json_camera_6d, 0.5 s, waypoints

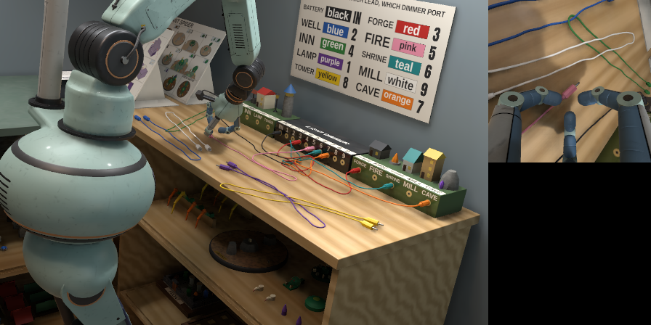R -95 -100 1727, -43 57 70, 47 -52 71, 27, tips 0 -21 133, 19 11 132, -19 11 132. Base. Camera 539, 11 -93 -34
{"arm": {"position": [-0.095, -0.100, 1.727], "rotation": [-0.770, -0.636, 0.047, 0.471, -0.518, 0.714], "gripper": 0.027, "thumb": [0.000, -0.021, 0.133], "index": [0.019, 0.011, 0.132], "middle": [-0.019, 0.011, 0.132]}, "base": [0.000, 0.000, 0.000]}

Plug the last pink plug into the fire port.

{"arm": {"position": [-0.108, -0.085, 1.747], "rotation": [-0.769, -0.637, 0.049, 0.473, -0.517, 0.713], "gripper": 0.028, "thumb": [0.000, -0.022, 0.133], "index": [0.020, 0.011, 0.133], "middle": [-0.018, 0.011, 0.132]}, "base": [-0.001, 0.000, 0.000]}
